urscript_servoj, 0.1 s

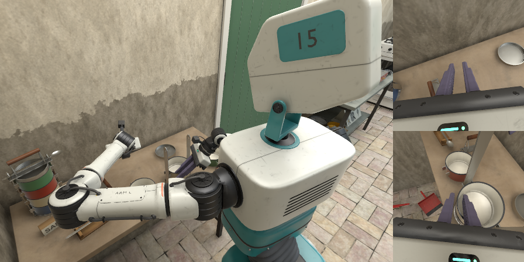R joints 41 8 -58 103 -133 73 -6, 411 159 91, 16 66 -73, 97 -24 0, 22. L joints 82 71 -90 108 -127 52 51, 595 360 154, 69 0 -73, 0 -100 0, 22. Torso joints 350. Base. Camera -259 423 831, 73 -38 -57, -45 -89 2
servoj([0.7103, 0.1385, -1.0110, 1.8056, -2.3236, 1.2660, -0.1052]) # right
rq_move(212) # right
servoj([1.4324, 1.2313, -1.5741, 1.8874, -2.2246, 0.9047, 0.8904]) # left
rq_move(212) # left
set_torso([0.350])
set_base([0.000, 0.000, 0.0000])

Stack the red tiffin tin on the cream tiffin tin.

servoj([0.7210, 0.1773, -0.9847, 1.8798, -2.3000, 1.3112, -0.0743]) # right
servoj([1.4170, 1.2815, -1.5731, 1.9494, -2.2275, 0.9109, 0.9021]) # left
rq_move(206) # left
set_base([0.000, 0.000, 0.0001])
